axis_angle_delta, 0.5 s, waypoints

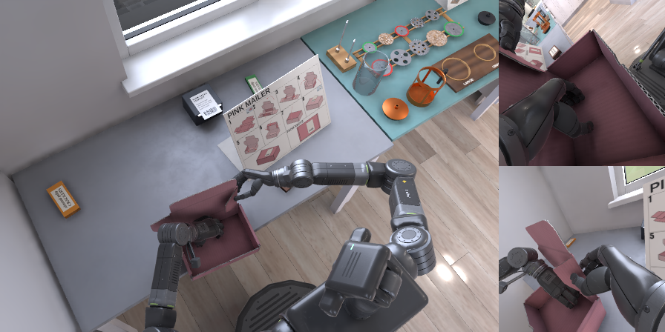R 465 10 165, -13 88 -46, 97 21 12, 8, tips 28 38 121, 20 65 126, 2 58 123, -13 57 120, -28 59 109. L 430 137 18, 2 0 -100, 5 100 0, 50, tips 15 -14 124, 21 -79 125, 4 -80 125, -13 -80 121, -28 -82 109. Base. Camera 42 315 1428, 34 -29 -89, -56 -83 5

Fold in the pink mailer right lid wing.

right position: -2.6 -4.2 0.5; rotation: -0.89 0.31 -0.33 10.0; gripper: 3.7; thumb: -1.4 -1.7 0.3; index: 0.1 0.9 -0.1; middle: 0.2 1.4 0.2; ring: 0.0 1.5 0.2; little: 0.1 1.5 0.0
left position: 0.0 0.0 -0.2; rotation: 0.78 0.62 0.09 0.7; gripper: 5.1; thumb: 0.0 0.1 0.0; index: 0.0 -0.2 0.0; middle: 0.0 0.1 0.0; ring: 0.1 0.0 0.0; little: -0.1 -0.1 0.0
base: -0.1 0.0 0.0
